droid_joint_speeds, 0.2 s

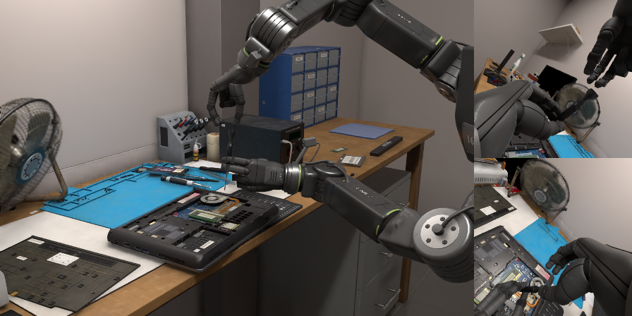R joints 129 23 -128 88 90 -73 93, 608 -159 233, -1 1 -100, 82 -57 -2, 26, tips 13 20 105, 20 58 105, 5 58 105, -8 34 55, -18 32 50. L joints 47 0 -72 81 -50 -62 161, 604 -150 143, 71 -70 -6, -69 -68 -27, 6, tips 13 -30 105, 21 -48 106, 6 -48 105, -9 -36 47, -18 -35 42. Torso joints 597. Camera 730 846 450, -14 -95 -28, -99 14 0

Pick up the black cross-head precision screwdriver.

[0.00, -0.02, -0.05, 0.02, -0.01, 0.05, 0.06, 0.68, 0.000, 0.000, 0.000, 0.000, 0.000, 0.000, 0.000, 0.000, 0.000, 0.000, 0.000, 0.000, 0.000, 0.000, 0.000, 0.11, -0.03, -0.10, -0.03, 0.44, -0.15, 0.57, 1.00, 0.000, 0.000, 0.000, 0.000, 0.000, 0.000, 0.000, 0.000, 0.000, 0.000, 0.000, 0.000, 0.000, 0.000, 0.000, 0.002]
